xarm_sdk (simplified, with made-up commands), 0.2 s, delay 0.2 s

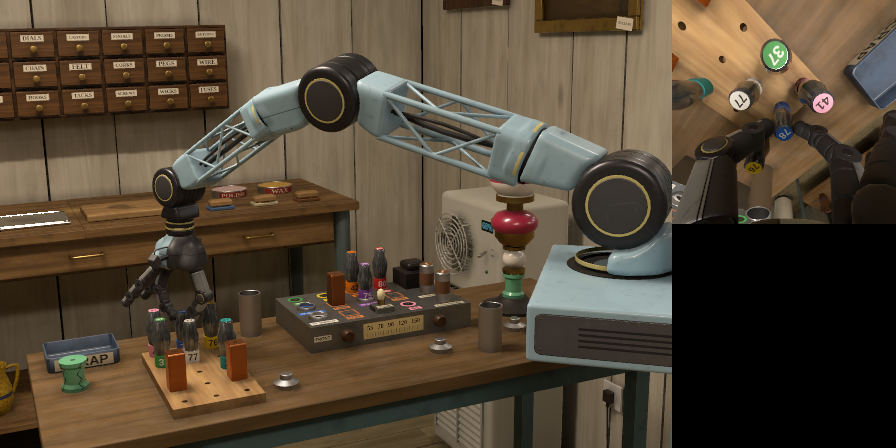R 946 -195 106, 5 -1 -100, 99 -15 5, 24, tips 0 -25 175, 30 125 157, 0 22 178, -30 124 157. Base. Camera 44 1346 669, 33 -92 -21, -94 -33 -3
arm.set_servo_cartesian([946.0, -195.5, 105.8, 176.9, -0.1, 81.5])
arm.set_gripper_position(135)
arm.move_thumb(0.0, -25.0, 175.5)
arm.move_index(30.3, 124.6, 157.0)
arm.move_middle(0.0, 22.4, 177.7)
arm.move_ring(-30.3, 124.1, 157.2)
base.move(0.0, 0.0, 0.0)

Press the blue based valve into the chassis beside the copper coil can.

arm.set_gripper_position(35)
arm.move_thumb(0.0, 17.1, 151.6)
arm.move_index(30.3, 111.8, 167.1)
arm.move_middle(0.0, -35.8, 135.7)
arm.move_ring(-30.3, 111.2, 167.4)
